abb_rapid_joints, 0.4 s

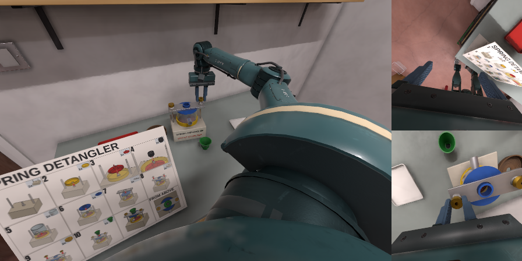R joints 75 70 -65 62 -99 97 -148, 463 -578 194, 0 1 -100, 66 75 1, 25. L joints 132 42 -113 89 -60 97 -137, 464 230 390, 0 0 -100, 0 -100 0, 110. Torso joints 456. Base. Head -51 41. Camera 82 -65 552, 47 -58 -66, -78 -63 0
T_ROB_R: MoveAbsJ [75.3,69.9,-65.3,62.4,-98.8,97.1,-147.5], vmax, fine, tool0;
T_ROB_R: g_MoveTo 25.2;
T_ROB_L: MoveAbsJ [132.1,41.6,-112.8,89.3,-59.7,97.4,-136.6], vmax, fine, tool0;
T_ROB_L: g_MoveTo 110.0;
Set_torso [456.5];
Set_base [0.0,0.0,0.0];
Set_head [-51.2,41.5];

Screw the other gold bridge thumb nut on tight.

T_ROB_R: MoveAbsJ [74.2,69.9,-65.5,62.3,-98.5,95.9,-147.5], vmax, fine, tool0;
T_ROB_R: g_MoveTo 20.2;
T_ROB_L: MoveAbsJ [132.1,41.5,-112.8,89.3,-59.7,97.4,-136.5], vmax, fine, tool0;
Set_base [-0.2,-0.1,0.0];
Set_head [-51.0,41.4];
